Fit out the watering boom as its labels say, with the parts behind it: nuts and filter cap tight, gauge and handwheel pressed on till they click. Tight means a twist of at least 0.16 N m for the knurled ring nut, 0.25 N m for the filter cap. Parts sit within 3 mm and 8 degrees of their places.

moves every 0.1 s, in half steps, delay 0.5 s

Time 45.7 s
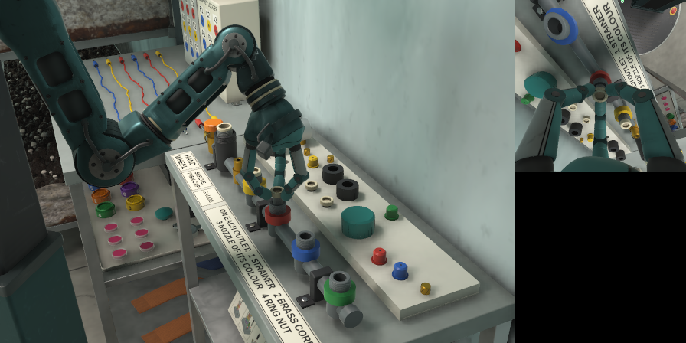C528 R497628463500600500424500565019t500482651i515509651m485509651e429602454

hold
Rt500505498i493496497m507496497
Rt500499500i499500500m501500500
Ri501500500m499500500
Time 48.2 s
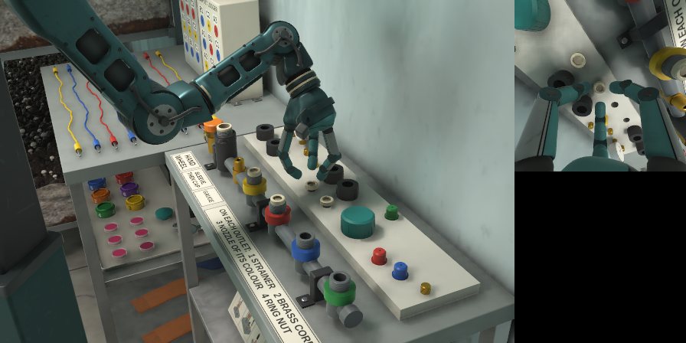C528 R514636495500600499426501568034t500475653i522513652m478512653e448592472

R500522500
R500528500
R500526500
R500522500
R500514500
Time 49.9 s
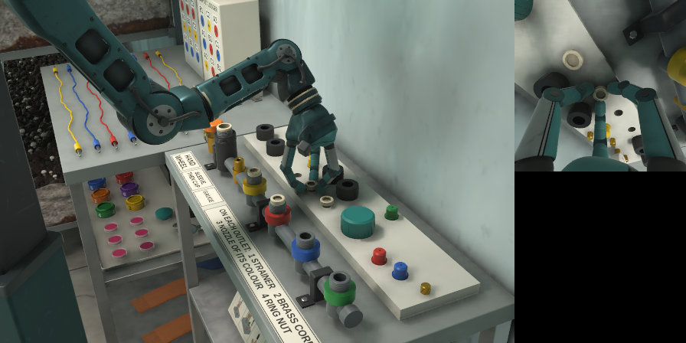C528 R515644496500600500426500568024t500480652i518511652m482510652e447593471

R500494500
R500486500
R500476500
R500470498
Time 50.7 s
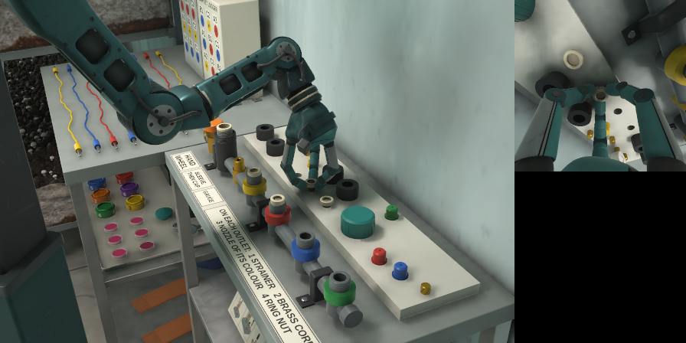C528 R515641496500600500426500568019t500483651i516509651m485509651e447592472

R487466400
R487466394
R485470390498498500500
R485472390
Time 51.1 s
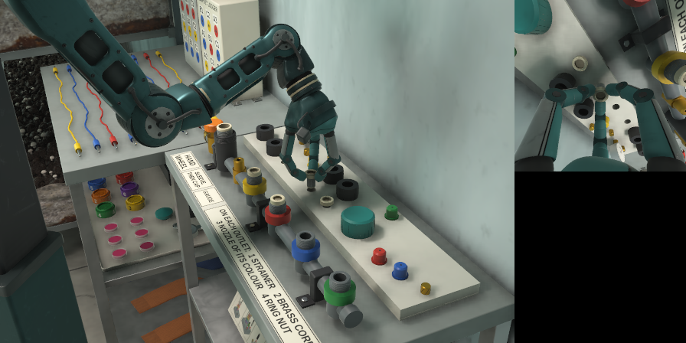C528 R514634489500600500426500568019t500483651i516509651m485509651e446594468

R485472390
R487474396
R489482410
R491488426
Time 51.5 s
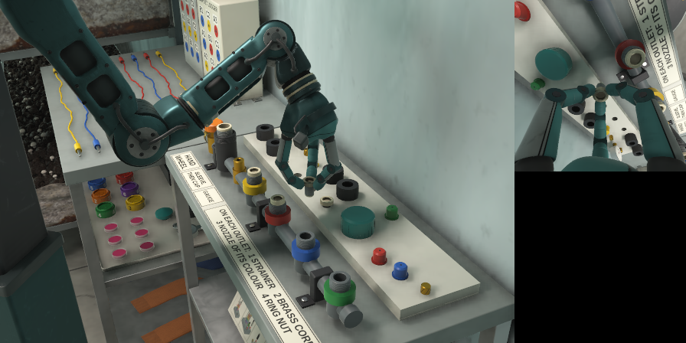C528 R511627468500600501426500567019t500483651i516509651m485509651e442597459

R493494446
R494498462
R496502478
R498504488
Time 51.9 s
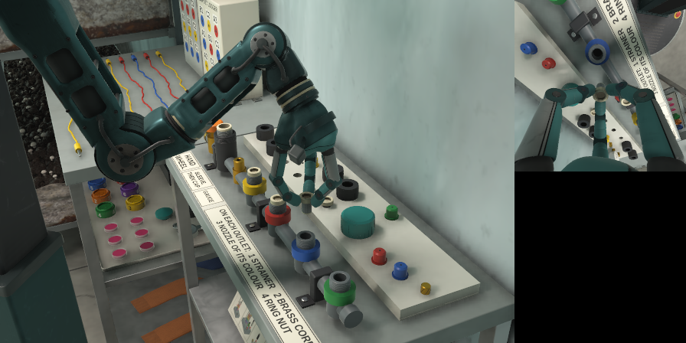C528 R509622446500600500426500567019t500483651i516509651m485509651e439599451

R500504496
hold
hold
hold
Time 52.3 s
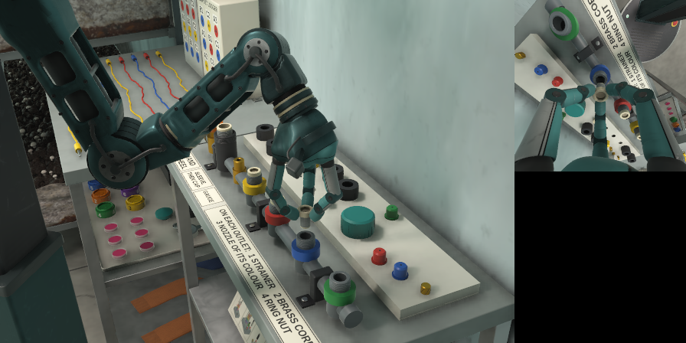C528 R507621438500600500426500567019t500483651i516509651m485509651e439599448

R500510502
R502518502
R500524502
R500524500500498500500
R500526500
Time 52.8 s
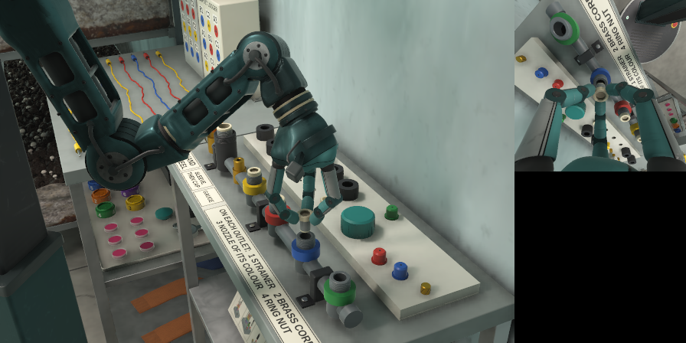C528 R507622437500600500426500567019t500483651i516509651m485509651e438599448

R500526500
R498522500
R500514500
hold
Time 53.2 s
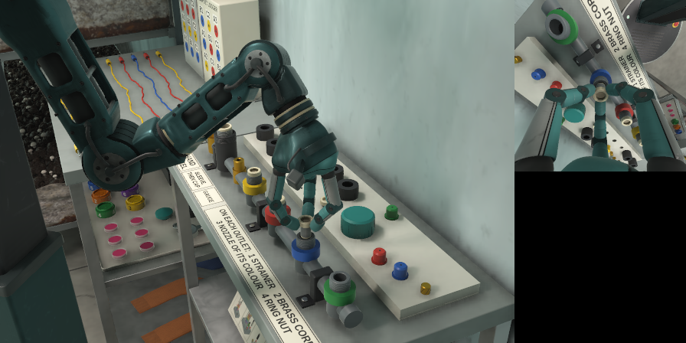C528 R508626437500600500425500567019t500483651i516509651m485509651e436600448

hold
Rt500508497i489494495m510494495
Rt500503499i496498499m504498499
R500502500500502500500t500499500i501500500m499500500
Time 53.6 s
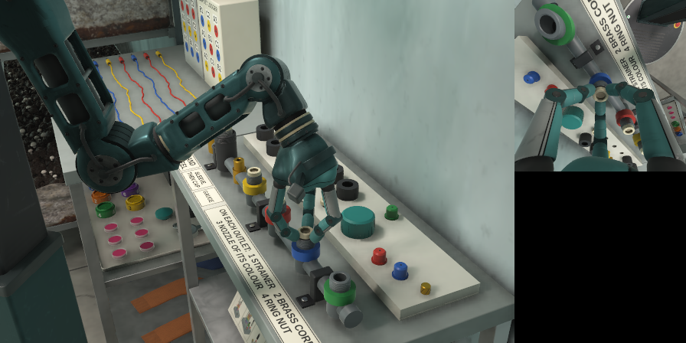C528 R508631437500600500425500566019t500483651i516509651m485509651e434601448

hold
Rt500498500i502501500m499501500
Rt500498500i502501500m498501500
R500494500t500497500i503502500m497502500
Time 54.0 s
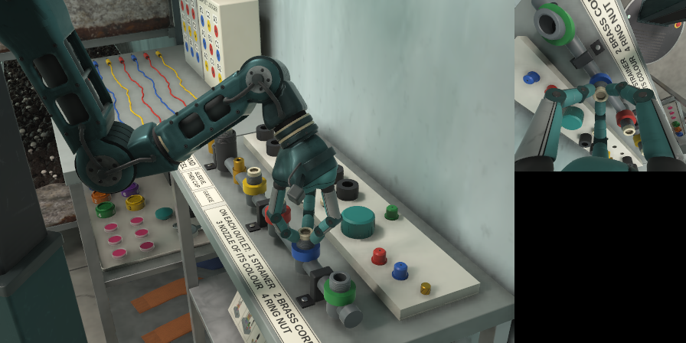C528 R508631437500600500425500566020t500482652i516509652m484509652e434601448

R500482504500498502500
R506474518t500498500m498501500
R512476538500496500500t500498500m498501500
R519488564500496500500i501501501
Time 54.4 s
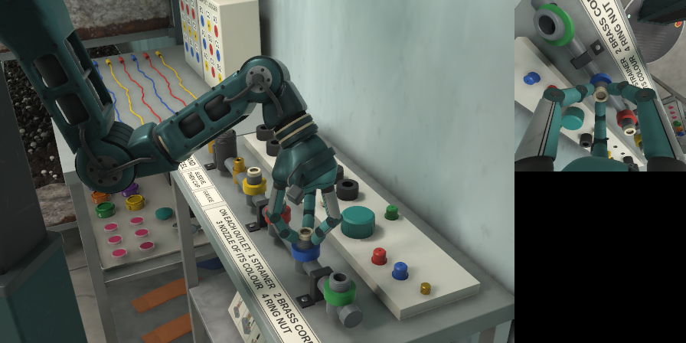C528 R508631437500600500426500567024t500480652i518511652m483510652e434601448

R525500584500494500500t500498501m498501501
R529514598500492500500
R531522602500492500500
R531524600500492500500
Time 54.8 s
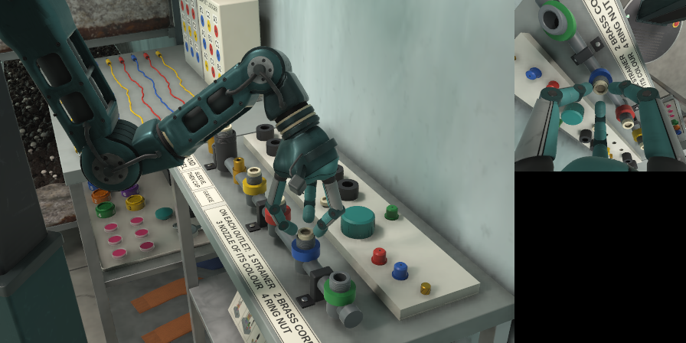C528 R509627441500600500425500566030t500477652i521512652m480512652e437600449

R529524594502492500500
R523526578
R517524562502496498500
R513520544
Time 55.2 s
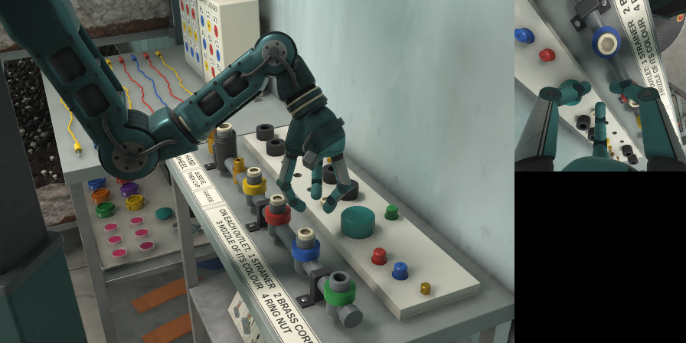C528 R514629460499600499422500562034t500475653i522512652m478513653e442598456

R508516530
R506512516
R502508506
hold
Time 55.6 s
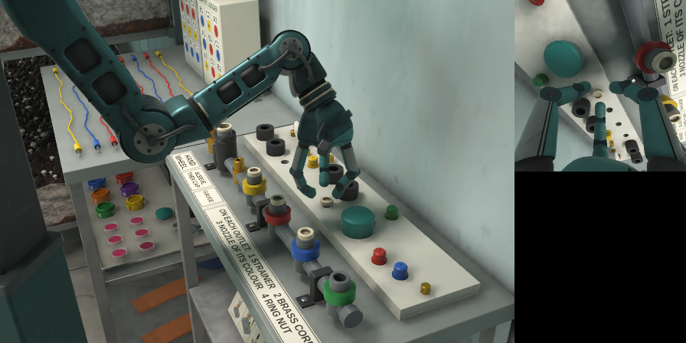C528 R519634477500600500419500559034t500475653i522512652m478513653e447595463

hold
R500500500
hold
R500502500
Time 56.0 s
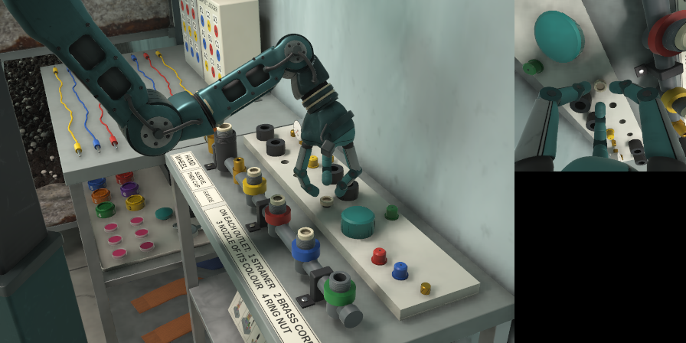C528 R520637481500600500419500558034t500475653i522512652m478513653e448594465

R498512500
R498522500
R498528500
R500526500
R500522500
R500514500
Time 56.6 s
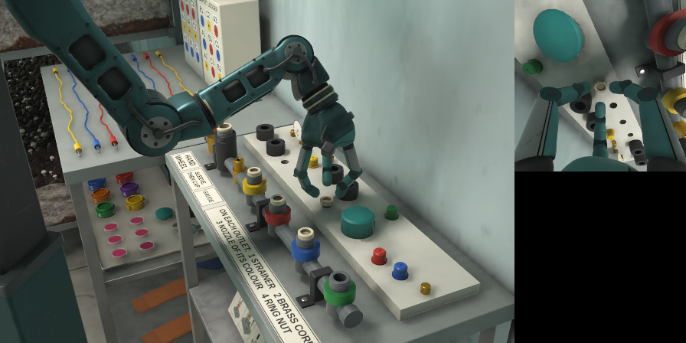C528 R520638481500600500419500558034t500475653i522512652m478513653e447594464

hold
hold
Rt500503500i498499500m503498500
Rt500506500i496498500m505497500
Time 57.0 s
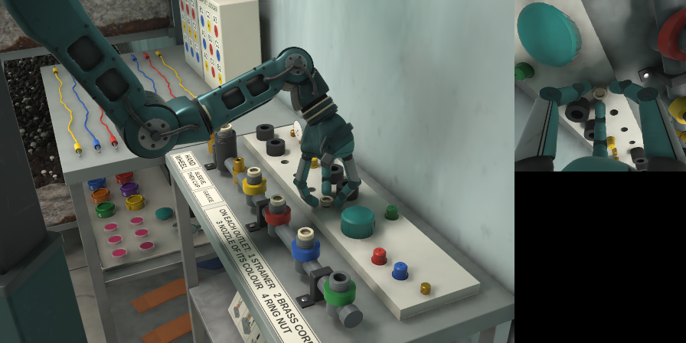C528 R520643481500600500419500558034t500475653i522512652m478513653e446595464

Ri496498500
Rt500503499i497498499m503498499
Rt500507497i491495496m509495496
Rt500512495i485491493m515491493
Rt500513495i484491492m516491492
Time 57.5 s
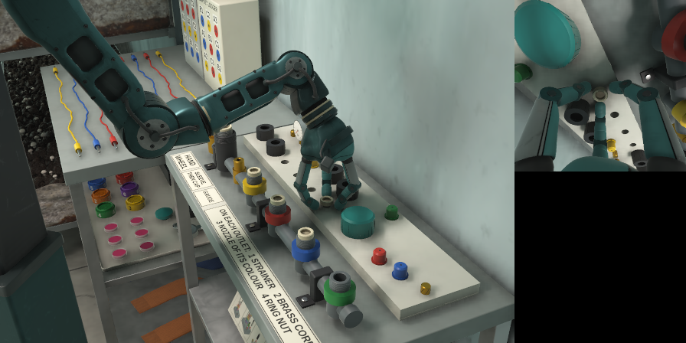C528 R520644481500600500419500558031t500476653i521512652m479512653e446595464

R500494500t500512495
R500486500t500511495i486492493m514492492
R500476500t500509496i488493494m512493494
R500470498t500508496i490494495m510494494
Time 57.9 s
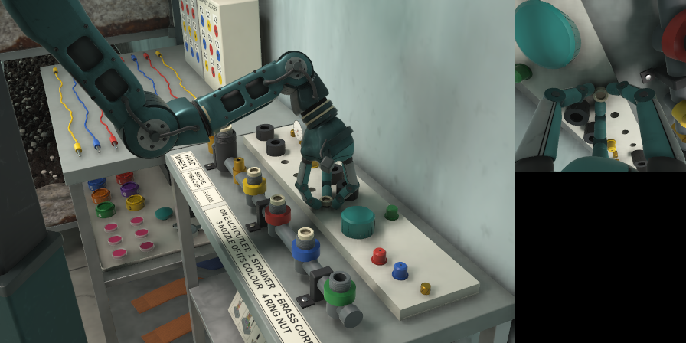C528 R520644481500600500419500558021t500482652i517510652m484509652e446595464

R500466486t500507497i491495496m509495496
R500466466t500506497i492495496
R497468440
R497470418
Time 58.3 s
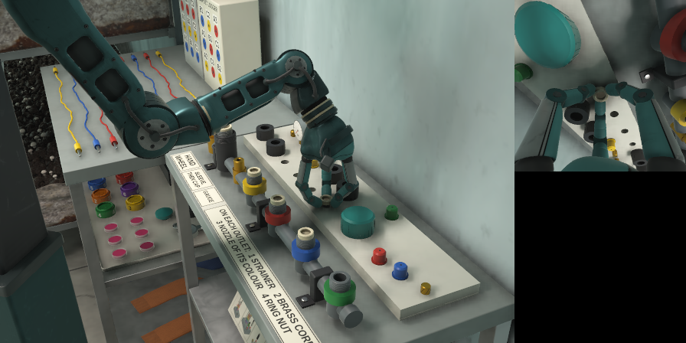C528 R520642481500600500419500558019t500483652i516509652m484509652e446595464

R495472402
R495472392498502502500
R493472388t500508497i490494495m510494495
R495474388
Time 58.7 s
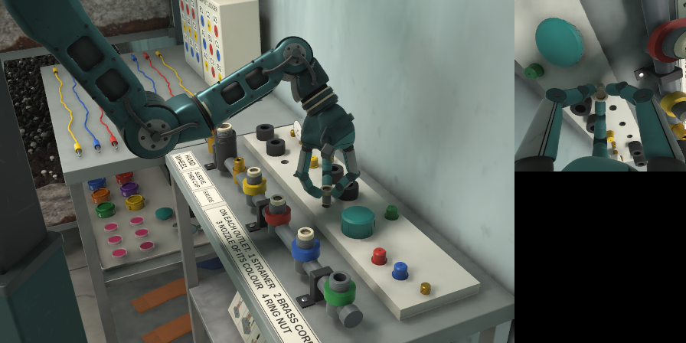C528 R520635476500600500419500558020t500482652i516509652m484509652e446595462

R495476390500500500500
R495476390t500507497i491495496
R495476392i492495496m509495496
R495480398t500506497i493496496m508495496
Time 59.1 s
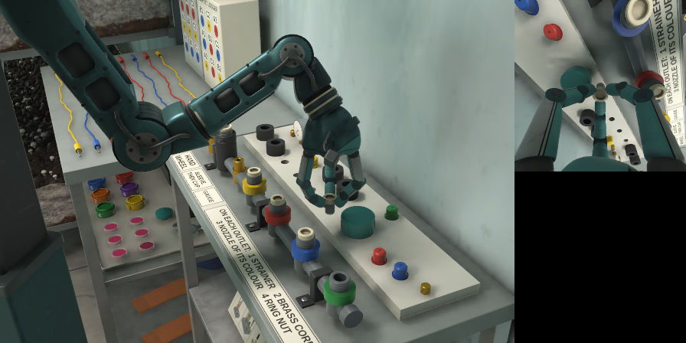C528 R519629456500600500419500559020t500482652i516509652m484509652e445597454

R495486412498502500500i493496497m507495497
R497490428t500505498
R499496448t500506497i491495496m509495495
R498500462500500500500t500507497
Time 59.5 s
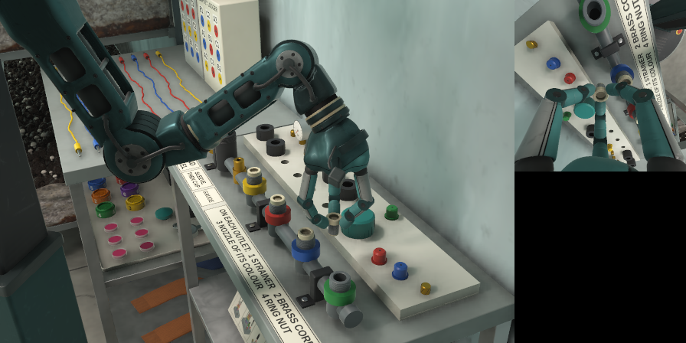C528 R518624433499600500419499559020t500482652i516509652m484509652e446596445

R498504478
R500504490i490494495m509494495
Rt500509496i489494494m511493494
Ri488493494
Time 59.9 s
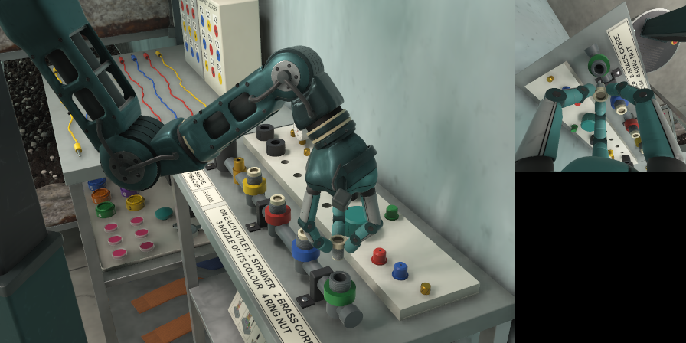C528 R518621416500600500420500560020t500482652i516509652m484509652e448595439

hold
Rm512493494
R498502500
R498508500
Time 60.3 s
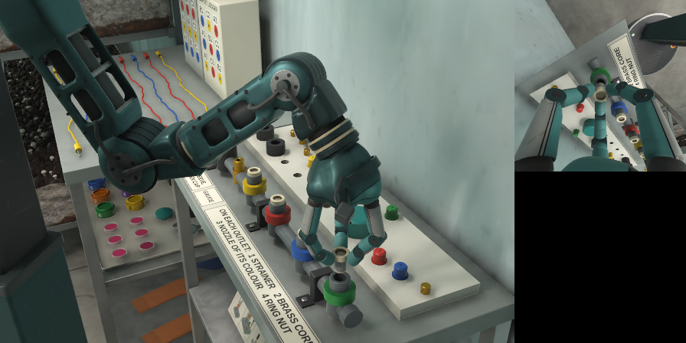C528 R518622412500600500420500560020t500482652i516509652m484509652e448595438

R500516500
R500522500
R500526500
R500526502
R500526502500500498500
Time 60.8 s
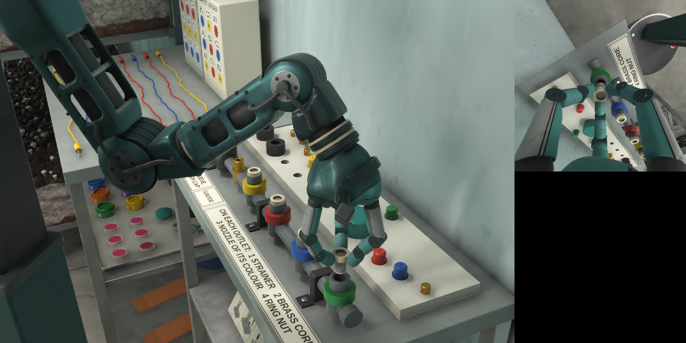C528 R518622412500600500420500560019t500482652i516509652m484509652e447595438

R500520500
R498514500
R500506500
hold
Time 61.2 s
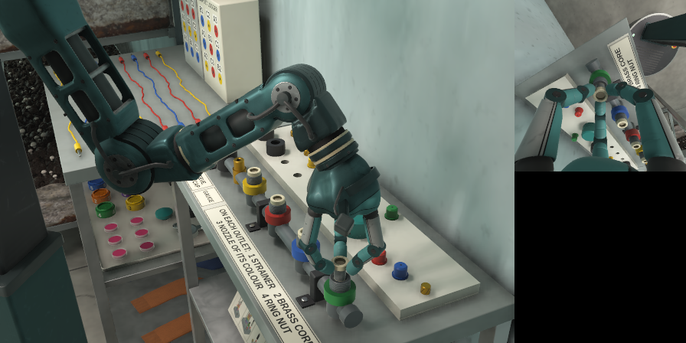C528 R518626412499600500420499560019t500482652i516509652m484509652e446596438

hold
Rt500505498i494497497m506496497
Rt500499500i499500500m501500500
Ri501500500m499500500
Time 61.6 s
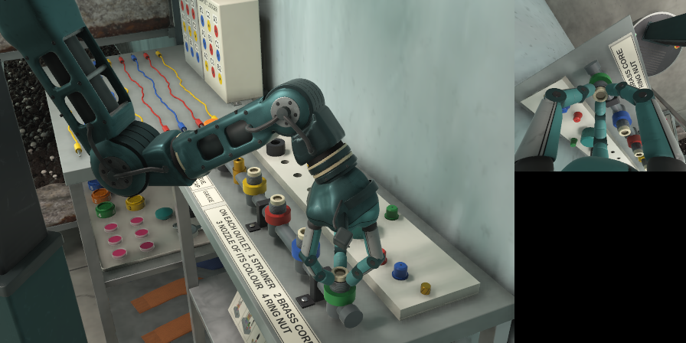C528 R518631412500600500420500560019t500482652i516509651m485509651e444597439

R500502500500502502500t500498500i501501500m499501500
Rt500498500i502501500m498501500
Rt500497500i502501500m498501500
R500492500t500496500i503502500m497502500
R502480502500498498500t500498500i503502500
R518472504t500498500i502501500
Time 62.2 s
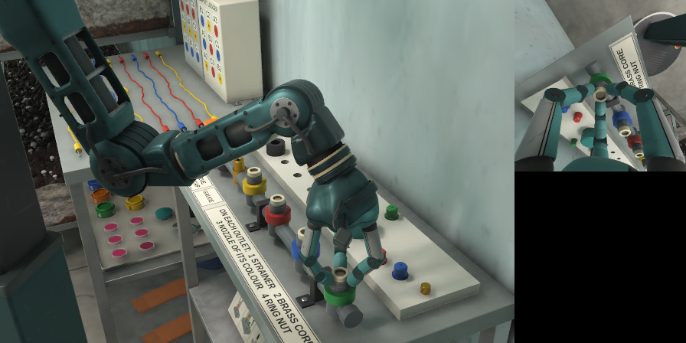C528 R518631412500600500420500560022t500481652i517510652m483510652e444597439

R536474508m498501500
R566486513
R588504517i501500501
R600518519500502500500m499500501
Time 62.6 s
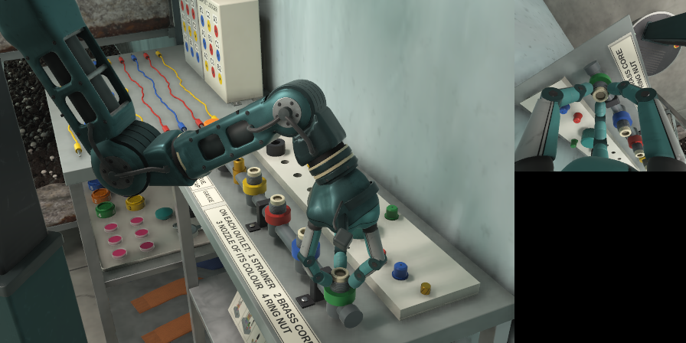C528 R518630412499600500420500560028t500477652i519511652m481511652e444597439

R598526519500502500500
R582530517t500499500
R562532513
R540530508
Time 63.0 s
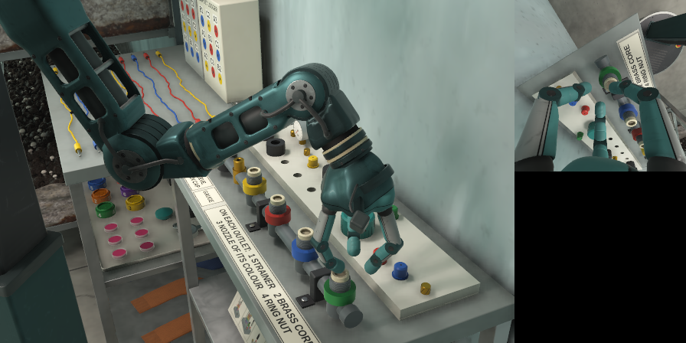C528 R527626414500600500420500560032t500476652i521512652m479512652e455591438

R524528504
R510520502
R502512500
R500504500
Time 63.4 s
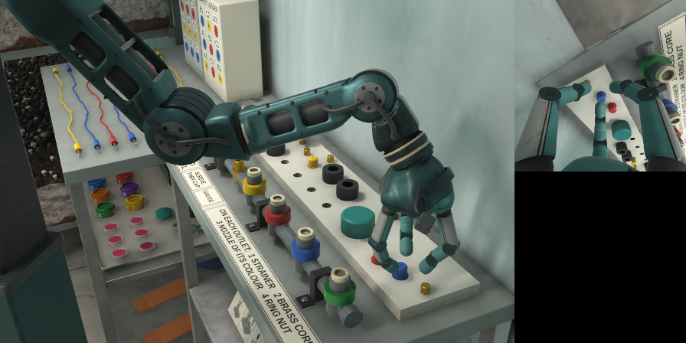C528 R546631417499600500420499560034t500475652i522513653m478513653e468582439

hold
R500500500
hold
R500502500t500502501i497498500m503498500
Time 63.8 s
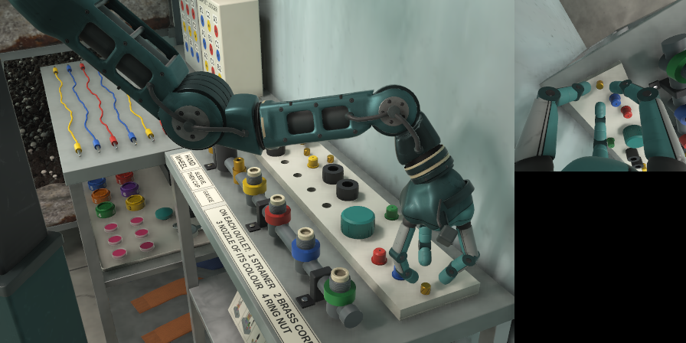C528 R550636418499600500420500560034t500475652i522513653m478513653e471579439

R500510500t500504501i495497500m505497500
R498518500t500505500
R498524500t500505499i494497498m506497498
R500524500t500511495i486492493m515492493
R500520500t500501500i501500500m499500500
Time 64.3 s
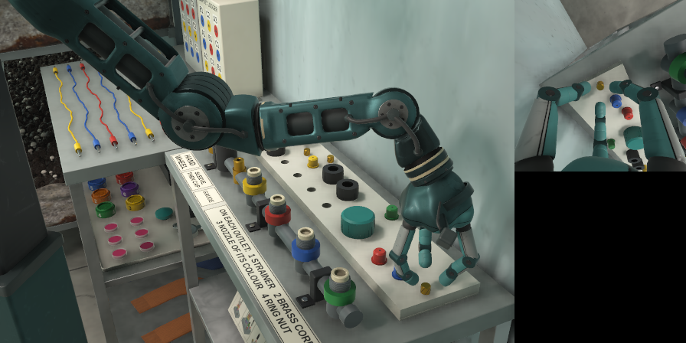C528 R550637418500600500420500560033t500475652i521512653m479512653e471579439

R500512500
hold
R500502500t500498501
hold
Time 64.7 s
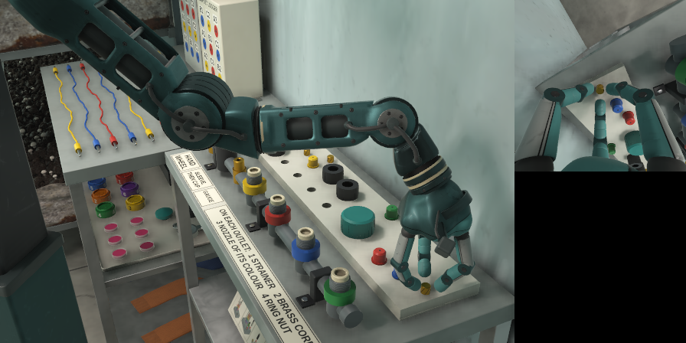C528 R550641418500600500420500560014t500483651i513507650m487507651e471579439

hold
Rt500503500i498499500m502499500
Rt500505500i496498500m504498500
hold
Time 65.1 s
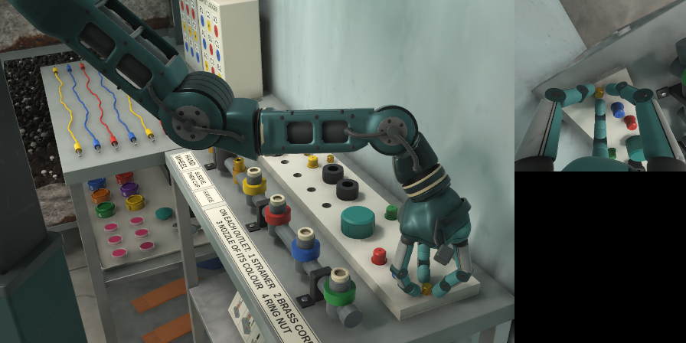C528 R550643418500600500420500560022t500481652i517510652m483510652e471579439

Rt500502499i498499499m502499499
Rt500505498i494496497m507496497
Rt500501499i499499499m502499499
Rt500505499i495497498m506497498
Rt500508496i490494495m510494495
R500498500t500510495i488493493m512493493
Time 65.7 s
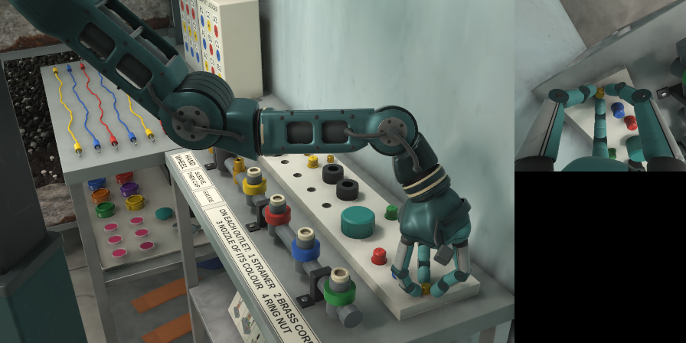C528 R550643418500600500420500560015t500485653i514508652m486508652e471579439

R498490500i489494494m511494494
R496480500t500508496
R482466496m511494494
R464456492
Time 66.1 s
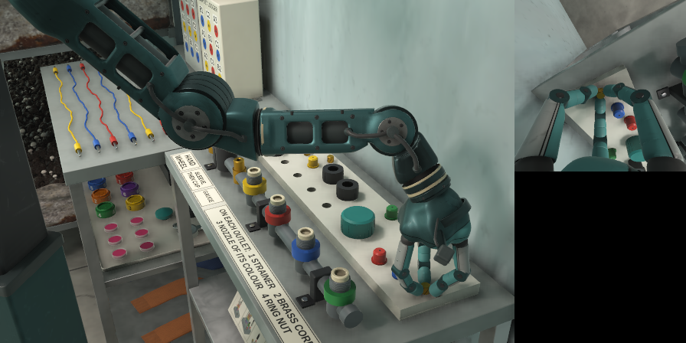C528 R550643418500600500420500560010t500487652i512507651m488507651e471579439

R440450487
R422450485
R410454483
R410460483
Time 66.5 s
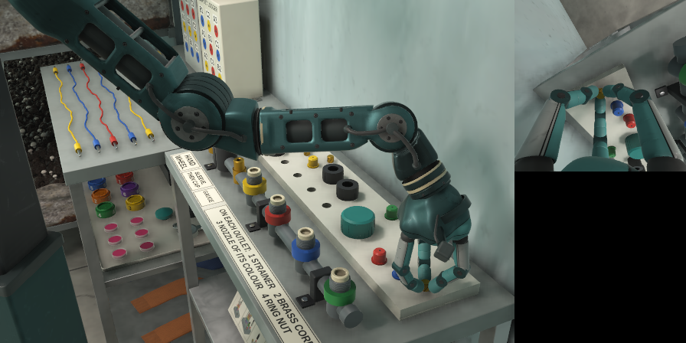C528 R550640418500600500420500560009t500488651i512507651m489506651e469581439

R420468485500498502500
R436478487
R452488489
R466496492
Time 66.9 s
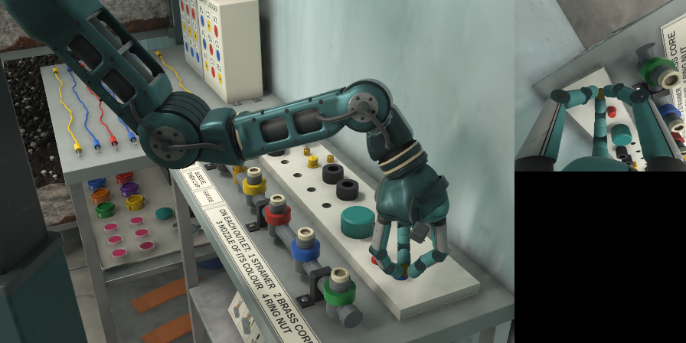C528 R537630416501600500420501560009t500488651i512507651m489506651e458590439

R480502496
R490506498
hold
hold
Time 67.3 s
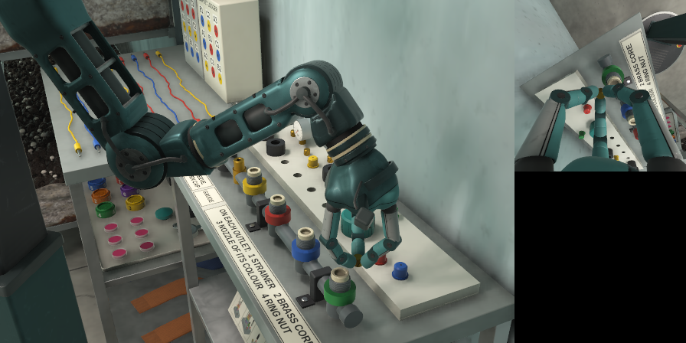C528 R521624412501600500420501560009t500488651i512507651m489506651e448595438

hold
R500506500
R500512500
R500516500
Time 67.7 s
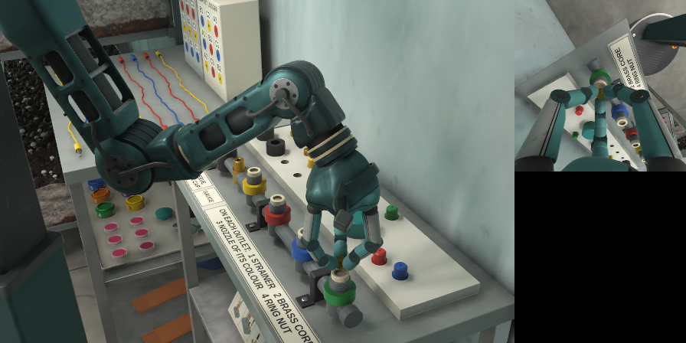C528 R517625412500600500420500560009t500488651i512507651m489506651e446596438

R500516500
hold
hold
Rt500506497i492495496m508496496
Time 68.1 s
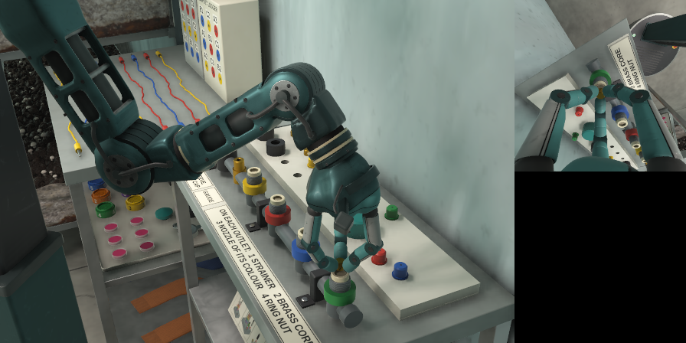C528 R518626411500600500420500560009t500488651i512507651m489506651e446596438

R500504500t500502499i497498499m503498499
R500504500500502500500t500499500i501500500m499500500
Rt500499500i501501500m499501500
Rt500499500i502501500m498501500
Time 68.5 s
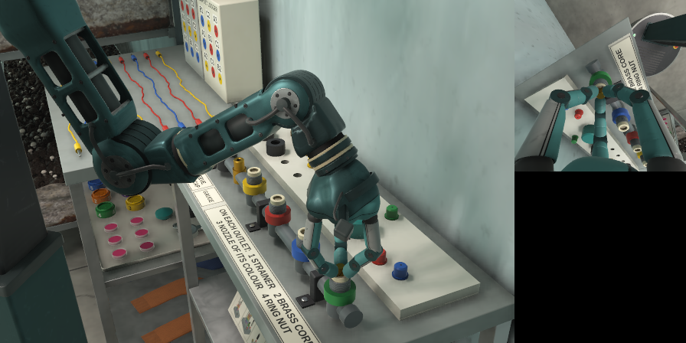C528 R518628411500600500420500560009t500488651i512507651m489506651e445596439

Rt500498500m497502501
R500496504i502501500
R500488512500498500500m496502501
R504486532500494500500t500498500i501500500
R505492558500492500500t500497500i501500500
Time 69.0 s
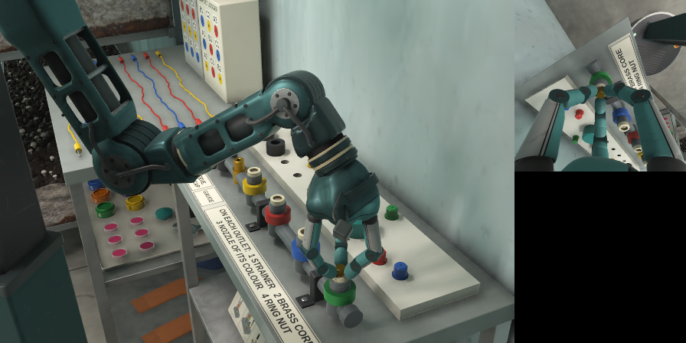C528 R518628411500600500420500560012t500486652i514508651m488507650e445596439

R507498584500490500500i501501501m498501501
R507502600500486500500
R509504610500482500500t500499501i501501501
R511506612502482500500
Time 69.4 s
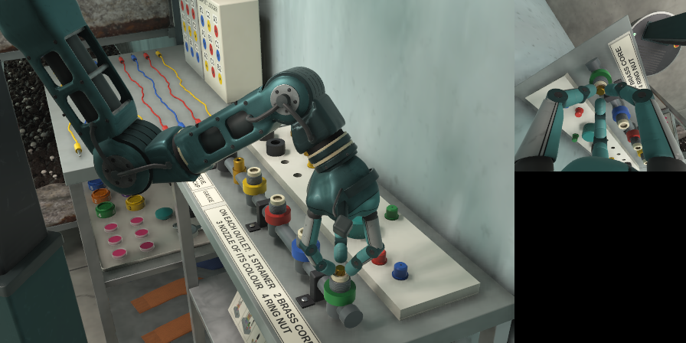C528 R518626414500600500419500559017t500484652i515509651m485509651e446596439

R511508614502480500500
R511508614500478500500
R511510614500476500500
R511510614502476500500
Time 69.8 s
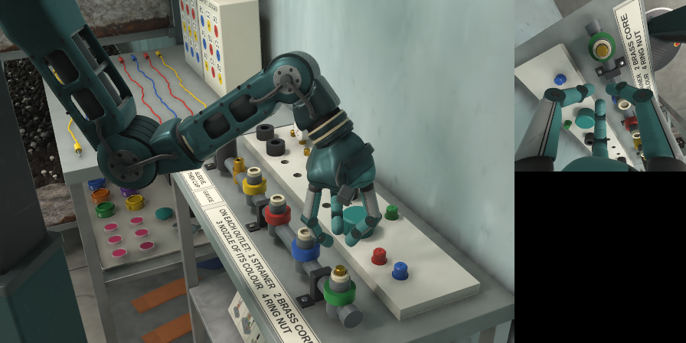C528 R519626434500600499414501551021t500481652i516509652m484509652e445597446

R511510614502476500500
R511510614502476500500
R511510614502476500500
R509510614500478500500
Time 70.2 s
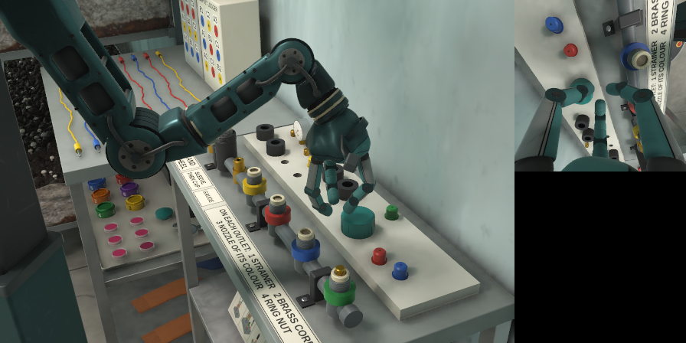C528 R521628457500600499407501537022t500480653i517510653m484510652e445597454

R509510614500478500500
R511512614502480500500
R511514610502482500500
R509514604502484500500
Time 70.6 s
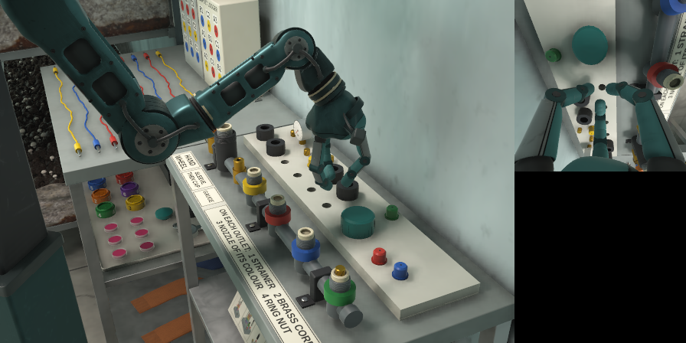C528 R523630481500600500402500521022t500481653i517510653m484510652e448594462

R507514590502488498500
R505512572502492498500
R505510554
R504510538500498500500
